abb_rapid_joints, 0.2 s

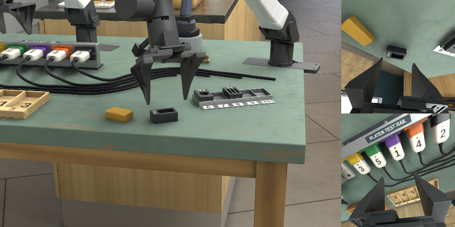R joints 0 23 77 78 88 0, 397 -293 121, 3 4 -100, 0 100 4, 75. L joints 17 50 50 68 111 56, 549 176 48, 30 29 -91, -66 75 1, 75. Camera 1535 608 413, -86 -37 -35, -39 92 -2
T_ROB_R: MoveAbsJ [0.0,22.6,77.1,78.3,87.7,0.1], vmax, fine, tool0;
T_ROB_R: g_MoveTo 75.0;
T_ROB_L: MoveAbsJ [17.4,49.7,50.0,67.5,111.3,56.5], vmax, fine, tool0;
T_ROB_L: g_MoveTo 75.0;

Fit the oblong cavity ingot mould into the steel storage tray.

T_ROB_L: MoveAbsJ [17.6,49.7,50.0,67.0,111.2,55.7], vmax, fine, tool0;
